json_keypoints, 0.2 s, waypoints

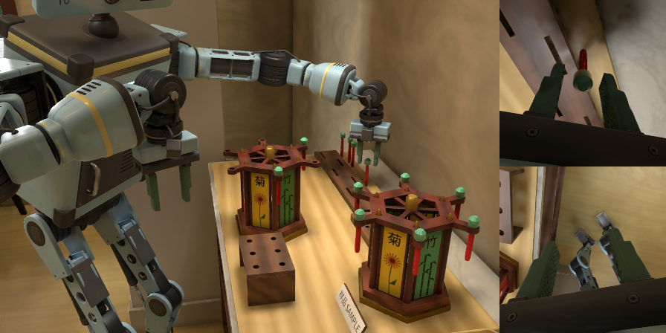R 410 -218 266, 0 0 -100, -48 -88 0, 52. L 599 498 100, 0 0 -100, 100 5 0, 38. Base. Camera 936 -855 683, -44 80 -40, 88 47 -3
{"right": {"points": [410.7, -217.5, 385.7, 427.7, -186.5, 265.5, 393.3, -249.6, 265.9]}, "left": {"points": [599.1, 498.6, 219.9, 627.4, 499.6, 99.7, 569.7, 497.0, 100.0]}, "base": [0.0, 0.0, 0.000]}

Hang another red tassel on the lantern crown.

{"right": {"points": [410.9, -217.3, 385.2, 427.8, -186.3, 265.0, 393.4, -249.5, 265.4]}, "left": {"points": [599.5, 498.6, 220.1, 615.4, 499.6, 99.9, 581.7, 497.9, 100.2]}, "base": [0.0, 0.1, 0.000]}
